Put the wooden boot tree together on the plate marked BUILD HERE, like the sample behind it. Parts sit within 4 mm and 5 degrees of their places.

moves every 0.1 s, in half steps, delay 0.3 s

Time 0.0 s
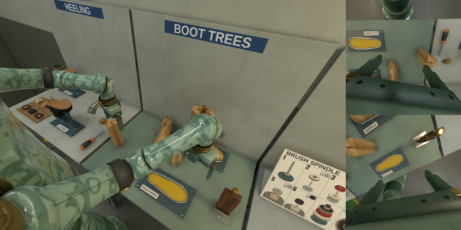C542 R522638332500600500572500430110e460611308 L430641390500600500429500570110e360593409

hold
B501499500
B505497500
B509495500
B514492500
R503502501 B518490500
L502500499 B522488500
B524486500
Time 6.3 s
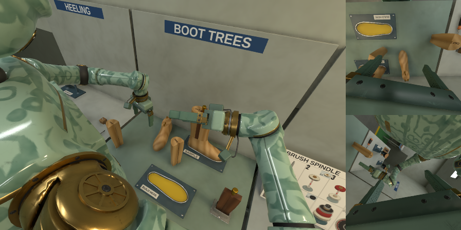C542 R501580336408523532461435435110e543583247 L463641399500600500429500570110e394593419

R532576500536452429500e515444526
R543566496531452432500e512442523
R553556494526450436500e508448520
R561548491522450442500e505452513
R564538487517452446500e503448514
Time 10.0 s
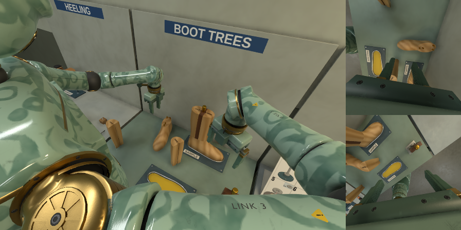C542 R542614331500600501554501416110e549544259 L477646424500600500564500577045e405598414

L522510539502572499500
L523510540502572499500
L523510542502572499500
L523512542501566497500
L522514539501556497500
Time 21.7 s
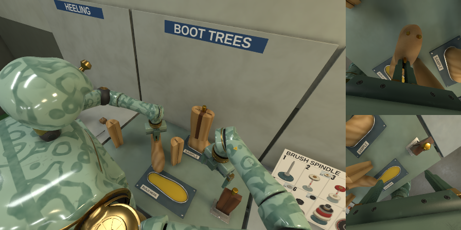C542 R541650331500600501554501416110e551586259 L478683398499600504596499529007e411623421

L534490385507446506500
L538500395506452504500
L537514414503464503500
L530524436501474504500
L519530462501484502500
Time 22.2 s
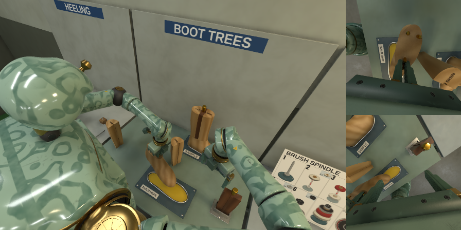C542 R542650331500600501554501416110e551586259 L485679369491599509568500573007e435616411

L510530481
L502518495
hold
hold
L498506501500496500500
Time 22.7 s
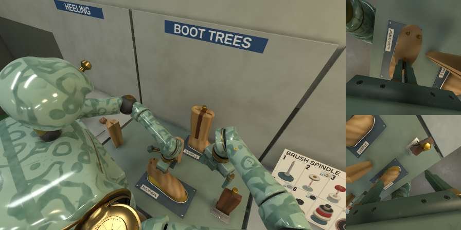C542 R542650330500600501554501416110e551586259 L492686354487599509551499586007e446619398

L497518499500492500500
L499522498
L505518496500496500500
L510510492499498498500
L510504492499498496500
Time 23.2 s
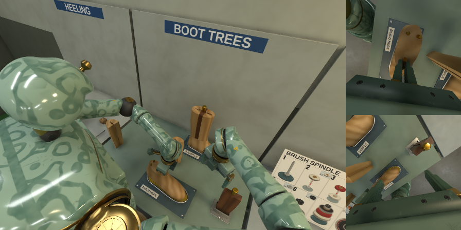C542 R542650330500600501554501416110e551586259 L491689354487599508548499588007e446621397

L504506499497500493500
L493512505494500490500
L487516505493500488500
L487516505494500490500
L487514505494500491500
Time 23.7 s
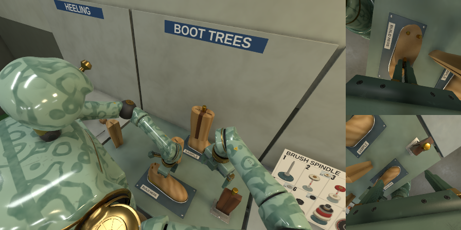C542 R542650330500600501554501416110e551586259 L493693353491599506547499588007e446624396

L489514504494500491500
L493508503
L496504500497500499500
hold
hold
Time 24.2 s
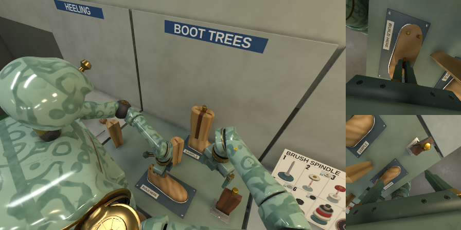C542 R541650330500600501554501416110e551586259 L490697355501600500546499589007e437629402

L500496500500500500500
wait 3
L500500500500500500523
hold
hold
L497498499
hold
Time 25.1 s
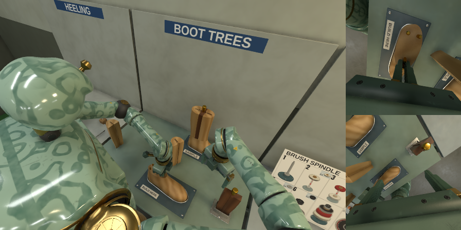C542 R541650330500600501554501416110e551586259 L490697355501600500546500589019e437629402

L498484501
R498500501500500500480 L497462503
R488504520 L488442518500510500500
R474510543 L478432537500522500540
R459516570 L461434565500536500540
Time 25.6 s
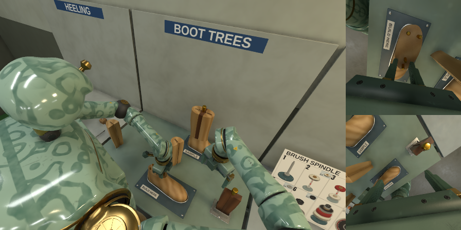C542 R541650330500600501554501416110e551586259 L490696355501600500546500589030e437628403

R449522589 L444444587501546502540
R441526601 L431454597501554502523
R437528607 L425462597499560503500e395482561
R436530610 L419468595501564502500
R436530610 L414472592501568502500
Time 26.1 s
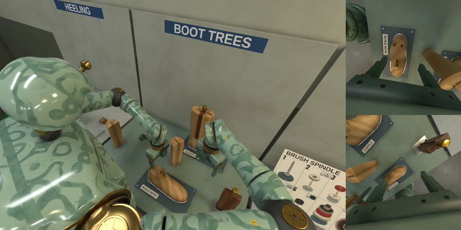C542 R534654343500600500554500416090e552587274 L483680367501600500566499576085e428618415

R436530610 L409474590501570502500
R438532609 L405478585501570502500
R443532600 L402480582500570500500
R449530587 L401482581500570500500
R462528567 L397484576501568502500
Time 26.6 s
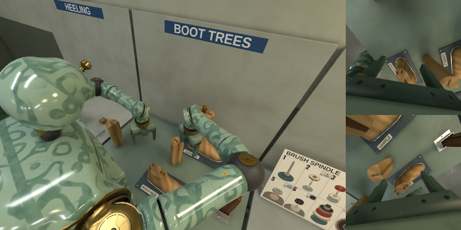C542 R518662371500600500554500416090e543593305 L462671391501600500596499528094e399613427

R474526547 L395488570501564502500
R488516524 L393490566501558502500
R497506508 L392494563502554499500
L398498552502544499500
L409504541501534502500
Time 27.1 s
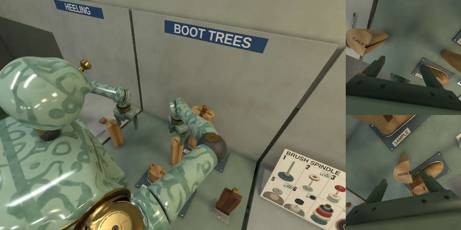C542 R506670392500600500554500416090e527599324 L435667411500600500594499467094e364607426

L431514527501522502500
L454520519
L474516510
hold
hold
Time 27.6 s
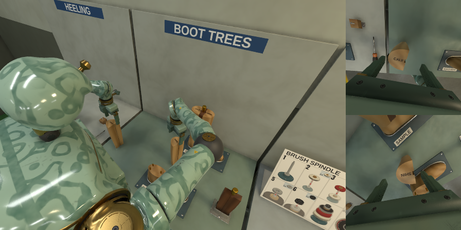C542 R506670393500600501554501416090e526600325 L411668423500600500577500436094e340598414

L501500497500500500500
hold
R500500500500500500495
R501516497
R504536494498502501492 L500498500
R504554494
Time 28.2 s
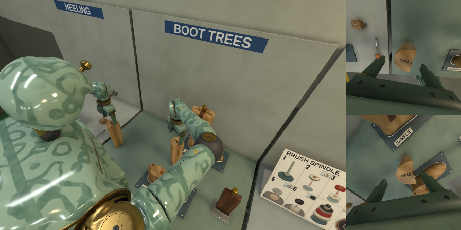C542 R506671393500600501554501416090e527600325 L408670424500600500576500435094e338596413

R502560495497500499500
R500552496
R499536498
R500520500
hold
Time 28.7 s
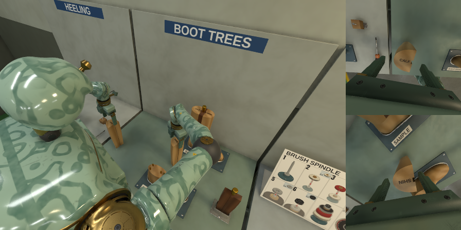C542 R507680392500600499554499416077e525605325 L408670424500600500576500435094e338596413

hold
R499498498500500500460
R499498498500500500460
R499500498500500500460
R500500500500500500490
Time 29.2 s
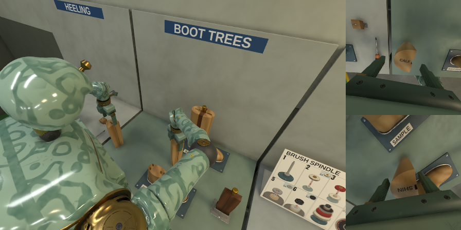C542 R507686392501600499554499416077e524608326 L408670424500600500576500435094e338596413

R500500500500500500490
R500500500500500500490
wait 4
R500482500500504500500
R499464498500512500500
R499446498502526499500e514478492
R499438496500540500500
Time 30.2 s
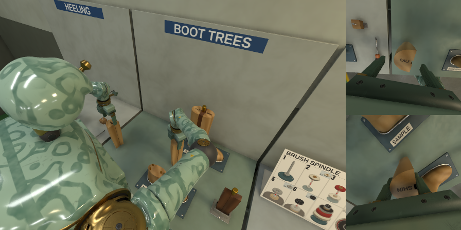C542 R506685392501600499554499416052e524608326 L408670424500600500576500435094e338596413

R498434494501554502500
R498434494501562502500
R496436491500568500500
R493438488500570500500
R491442484500572500500
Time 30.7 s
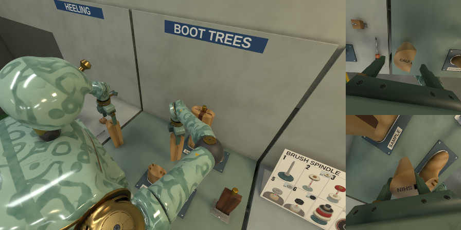C542 R506671391500600499523499403052e527602324 L408670425500600500576500435094e338596413

R491446482501570502500
R491450478501572502500
R490452474500572500500e514492486
R486456471500572500500
R483460468500570500500
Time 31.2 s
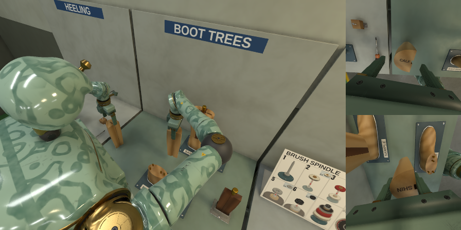C542 R504656388500600500461500408052e531595321 L408670425500600500576500435094e338596413

R483466464500572500500
R482468460501572502500
R480474456501572502500
R479480452499572503500
R477486449498572501500
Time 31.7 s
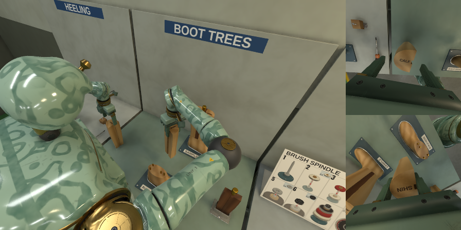C542 R501646380500600501413501451052e535594316 L408670425500600500576500435094e338596413

R476490445498570501500e513524480
R473496442498568501500
R473504442498564501500
R475512448500556500500
R480520454500544500500
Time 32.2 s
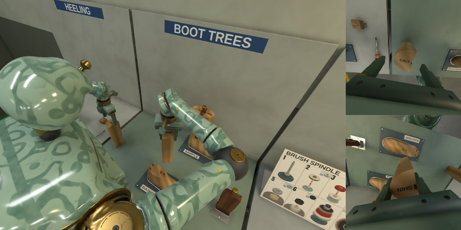C542 R495643366500600501401500513052e539597310 L408670424500600500576500435094e338596413

R485526467498528501500
R490526480498514501500
R496516491
hold
R500498500
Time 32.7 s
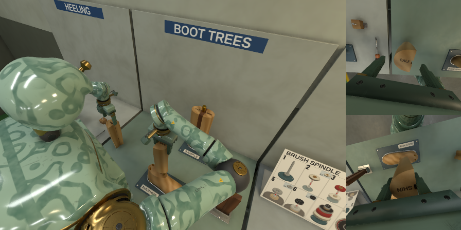C542 R490647355501600500414500550052e541605306 L408670424500600500576500435094e338596413

hold
hold
R499500496
R497502497498500501500
R497506497
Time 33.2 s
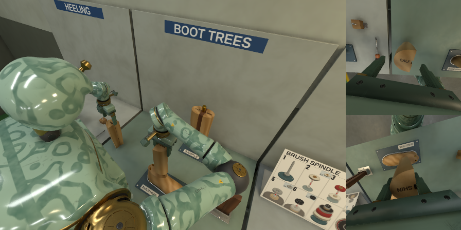C542 R490649355501600500414500551052e541607305 L408670424500600500576500435094e338596413

R499508498
R499508498
R499508498
R500508500
R500508500
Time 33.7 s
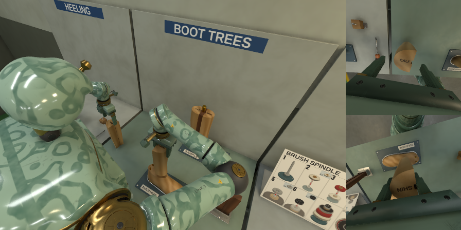C542 R489651354500600499414501551052e541607305 L408670425500600500576500435094e338597413

R500508500
R499508498
R499508498
R499508498
R500508500
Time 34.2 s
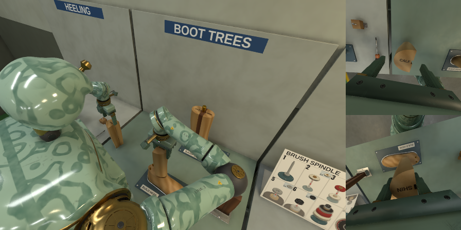C542 R489653354500600499414501551052e541609305 L408670424500600500576500435094e338597413

R500508500
R500508500
R499508498
hold
hold
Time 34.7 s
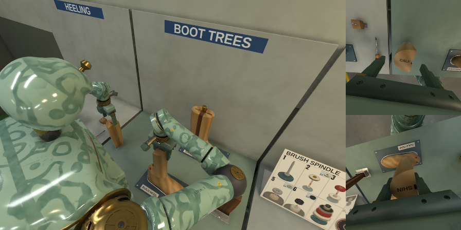C542 R489656354500600499414501551052e541611305 L408670424500600500576500435094e338596413

R500498500
hold
hold
hold
hold
hold
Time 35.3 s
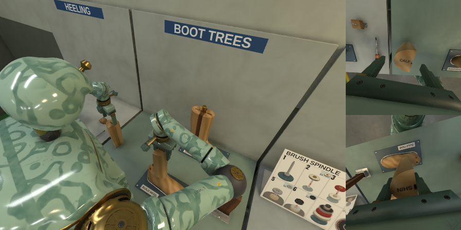C542 R489656354500600499414501551052e541611305 L408670424500600500576500435094e338597413

R499500498500500500520 L499520498500500500495
R499496498 L497542499500500500487
R500478500 L497556499
R500454500 L499556498
R503430497500496500500 L499546498
R512418493500490500500 L499532498500500500460
R548434479500474500500 L499516498500500500460
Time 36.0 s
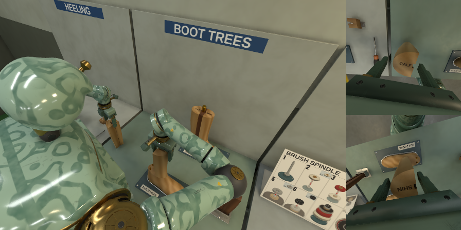C542 R489655354500600499414501551072e541610305 L407677424500600500576500435081e340599414

R584460462500458500500 L499508498500500500460
R606490453500444500500 L499508498500500500490
R611508454500436500483 L500508500500500500490
R605518456500432500500 L500508500500500500490
R601524455499430498500e514494406
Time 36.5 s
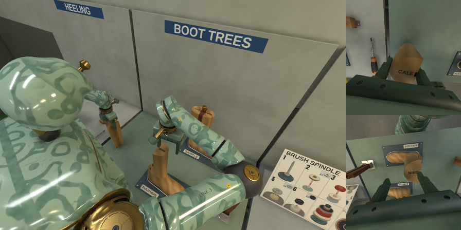C542 R499639350500600500406500535072e546597297 L407684424500600500576500436057e341601415

R599528456499428498500
R600530458499428498500
R601532457499428498500
R601534457499430498500
R601536457499434498500
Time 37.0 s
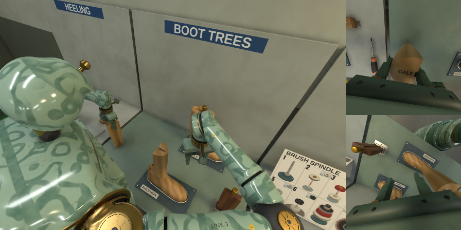C542 R526644338499600500403499475055e552594271 L407684424500600501576500436057e341601415

R600538458499440498500
R590538462499450498500
R577534467499462498500
R557530475499478498500
R539526484500490500500
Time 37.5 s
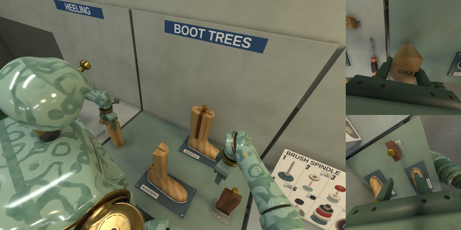C542 R552653327499600500434499425055e551593255 L407684424500600501576500436057e341601415

R519516493
hold
hold
hold
hold
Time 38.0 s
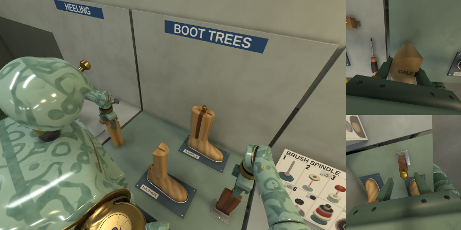C542 R566660321499600500450499414055e551595251 L407684424500600501576500436057e341601415

hold
hold
R500498504
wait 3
L500486500
L506466500
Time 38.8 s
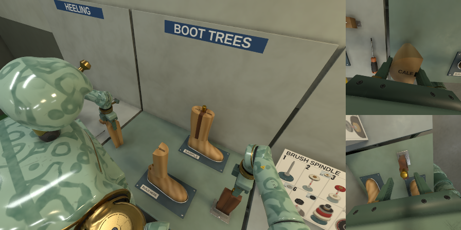C542 R566660321500600500449499414055e551595251 L407684424500600501576500436057e341601415

L533448502
L562442499500498500500
L591442490499496498500
L608442478499494498500
L613440464500494500500
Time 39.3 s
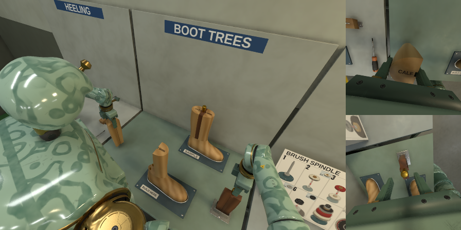C542 R566660321500600500449499414055e551595251 L410678425500600500576500436057e342600415

L609440450500494500500e611508542
L601440436501492497500
L592440424501492497500
L581440412499492498500
L571444403498492501500
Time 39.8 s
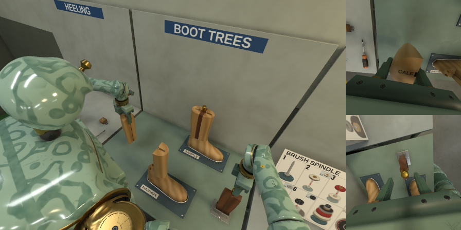C542 R566660321500600499449499414055e551595251 L436663418499600500579501439057e365606426

L560448392500492500500
L552452387500494500500
L544462383499494498500
L538474386
L539492403497496499500
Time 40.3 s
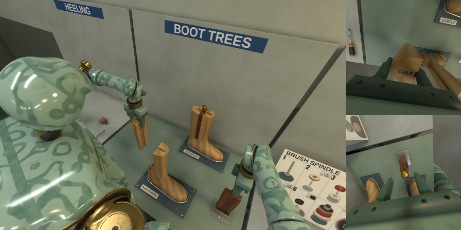C542 R566660321500600499449499414055e551595251 L457649395500600501584501445057e395599430

L541510425498496501500
L538520450
L529520471
L517512489
L506502498499500498500
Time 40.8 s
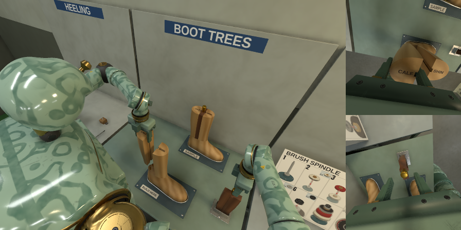C542 R566660321500600500449499414055e551595251 L468644369499600501586501448057e421592423

hold
hold
hold
L497500499
L495504498
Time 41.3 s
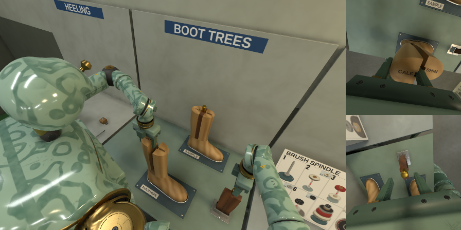C542 R566660321500600500449499414055e551595251 L472647365500600501586500449057e427594421

L495506498
L497508499
L500510500
L500510500
L500510500
L499510498
